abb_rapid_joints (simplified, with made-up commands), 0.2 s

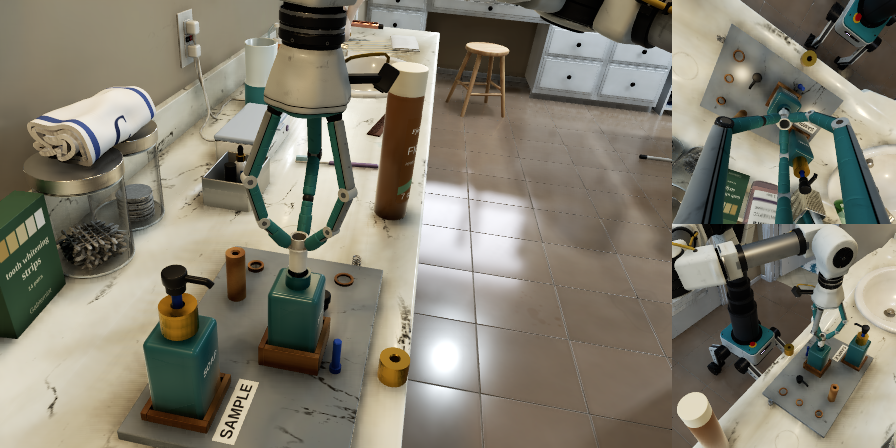R joints 109 51 -93 106 101 -94 -34, 594 -239 183, 1 3 -100, 0 100 3, 16, tips 0 -12 199, 12 7 199, -14 8 199. Torso joints 286. Base. Camera 504 240 497, 9 -85 -52, -99 -15 7
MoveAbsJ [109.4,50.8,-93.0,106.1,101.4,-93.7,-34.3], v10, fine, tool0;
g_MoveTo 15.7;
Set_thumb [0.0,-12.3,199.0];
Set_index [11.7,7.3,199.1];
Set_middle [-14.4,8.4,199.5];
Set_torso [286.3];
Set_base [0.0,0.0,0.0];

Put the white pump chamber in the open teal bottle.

MoveAbsJ [107.8,51.2,-94.7,107.2,99.5,-90.9,-34.1], v150, fine, tool0;
g_MoveTo 0.8;
Set_thumb [0.0,-5.9,197.0];
Set_index [0.7,2.3,195.1];
Set_middle [-0.4,1.4,194.5];
Set_torso [285.5];
Set_base [0.0,0.1,0.0];
